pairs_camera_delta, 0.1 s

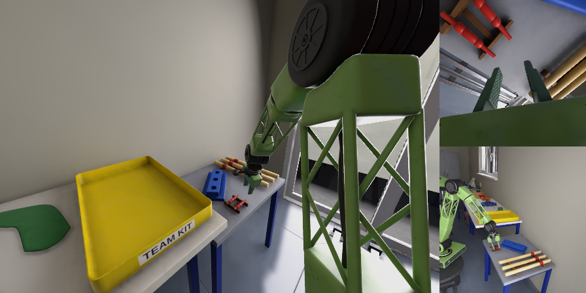R 148 226 777, -4 80 60, -29 -59 76, 44. Base. Head 0 19. Camera 533, 0 -94 -33

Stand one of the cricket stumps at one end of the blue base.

position x=-16 y=-23 z=+50 rotation rx=+4.0 ry=+10.5 rz=+9.5 | base forward=+0 left=+0 turn_left=+0.0
